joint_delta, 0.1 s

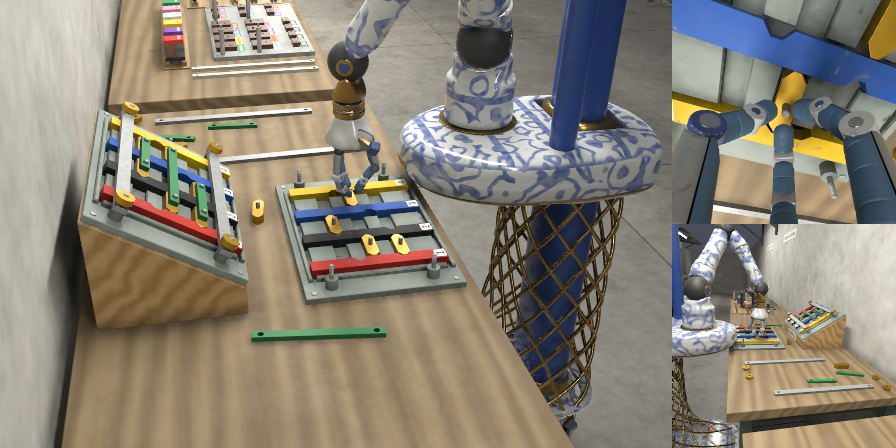R joints -63 31 -48 136 46 33 -10, 350 111 55, -3 0 -100, 98 -20 -3, 15, tips 0 -15 147, 14 9 147, -13 7 146. Torso joints 583. Base. Camera 627 1478 784, -15 -85 -51, -98 18 0

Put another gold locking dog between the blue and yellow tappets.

R491495491498489507511499t500500500i498499499m500500500
